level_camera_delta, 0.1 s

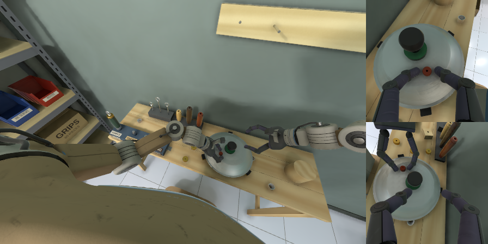R 301 499 280, -51 77 39, 26 -30 92, 58, tips 0 -38 146, 0 37 146. L 191 595 251, 66 75 2, 3 0 -100, 27, tips 0 23 146, 0 -21 146. Base. Head 21 53. Camera 680, 0 80 60, 100 0 0

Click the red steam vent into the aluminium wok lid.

R500500500500500500501t500500500i500501500 L500500500500500500478t500490497i500515495 B500500500 E499500
